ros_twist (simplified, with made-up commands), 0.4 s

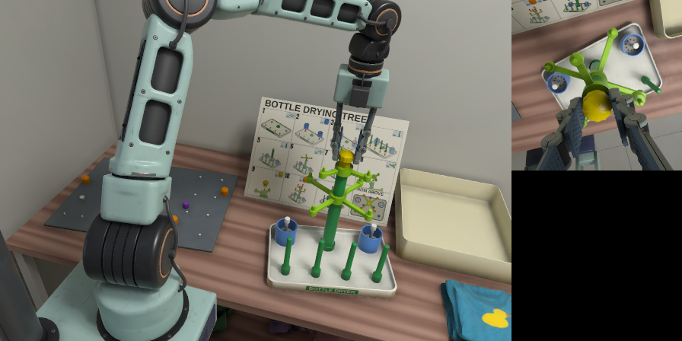R 437 -282 303, 0 -1 -100, 0 -100 1, 32. Base. Camera -325 -262 747, 80 19 -57, 27 -96 5

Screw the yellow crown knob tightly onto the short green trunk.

twist: {linear: {x: -0.001, y: 0.001, z: 0.003}, angular: {x: 0.00, y: 0.00, z: 0.00}}
gripper: {position: 0.045}
cmd_vel: {linear: {x: 0.000, y: 0.000}, angular: {z: 0.000}}
